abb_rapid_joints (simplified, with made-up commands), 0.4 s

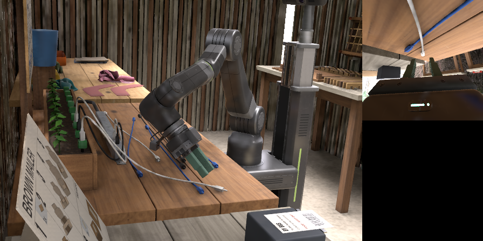R joints -44 50 50 45 86 79, 431 513 855, -54 46 -71, -65 -76 0, 36. Torso joints 277. Base. Camera 844 1543 1275, -30 -92 -25, -95 30 5
MoveAbsJ [-44.0,50.1,49.9,45.0,86.5,78.9], v10, fine, tool0;
g_MoveTo 35.6;
Set_torso [276.7];
Set_base [0.0,0.0,0.0];

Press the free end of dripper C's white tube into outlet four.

MoveAbsJ [-46.5,49.6,52.3,43.8,82.1,81.1], v80, fine, tool0;
g_MoveTo 21.6;
Set_base [-0.1,0.0,0.0];
